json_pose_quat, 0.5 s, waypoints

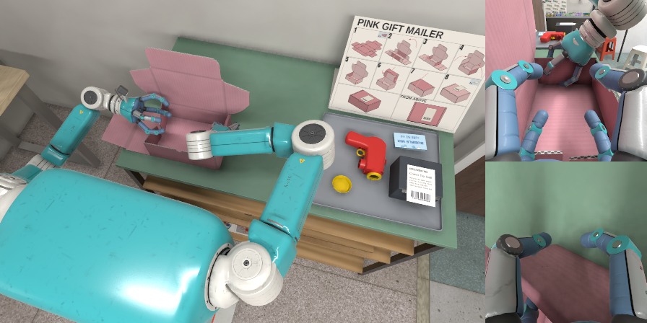R 463 -81 862, 65 -12 -75, -59 54 -60, 60, tips 0 -31 123, 30 0 123, 0 43 125, -30 0 123. L 424 115 941, 3 -99 -11, -70 -10 70, 69, tips 0 42 123, 42 0 123, 0 -41 123, -42 0 123. Base. Camera -16 -289 1723, 42 15 -90, 29 -96 -2
{"right": {"position": [0.463, -0.081, 0.862], "rotation": [0.279, -0.429, 0.831, -0.219], "gripper": 0.060, "thumb": [0.000, -0.031, 0.123], "index": [0.030, 0.000, 0.123], "middle": [0.000, 0.043, 0.125], "ring": [-0.030, 0.000, 0.123]}, "left": {"position": [0.424, 0.115, 0.941], "rotation": [0.611, 0.694, -0.273, 0.265], "gripper": 0.069, "thumb": [0.000, 0.042, 0.123], "index": [0.042, 0.000, 0.123], "middle": [0.000, -0.041, 0.123], "ring": [-0.042, 0.000, 0.123]}, "base": [0.000, 0.000, 0.000]}

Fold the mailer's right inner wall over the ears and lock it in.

{"right": {"position": [0.469, -0.080, 0.855], "rotation": [0.319, -0.424, 0.814, -0.239], "gripper": 0.055, "index": [0.031, 0.000, 0.123], "middle": [0.000, 0.037, 0.123]}, "left": {"position": [0.424, 0.115, 0.934], "rotation": [0.616, 0.691, -0.269, 0.264], "gripper": 0.073, "thumb": [0.000, 0.041, 0.123], "middle": [0.000, -0.045, 0.124], "ring": [-0.047, 0.000, 0.122]}}
